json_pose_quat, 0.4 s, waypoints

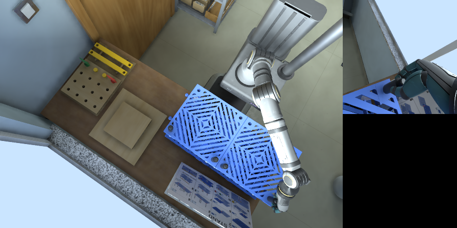R 563 373 271, 0 0 -100, 87 50 0, 17, tips 13 24 104, 17 54 105, 3 54 104. Base. Camera 682 -75 1264, -18 -13 -98, -56 83 -1
{"arm": {"position": [0.563, 0.373, 0.271], "rotation": [0.002, -0.501, -0.866, 0.001], "gripper": 0.017, "thumb": [0.013, 0.024, 0.104], "index": [0.017, 0.054, 0.105], "middle": [0.003, 0.054, 0.104]}, "base": [0.000, 0.000, 0.000]}

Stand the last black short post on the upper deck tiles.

{"arm": {"position": [0.562, 0.372, 0.264], "gripper": 0.018, "thumb": [0.013, 0.023, 0.104], "index": [0.018, 0.055, 0.105], "middle": [0.003, 0.056, 0.104]}}
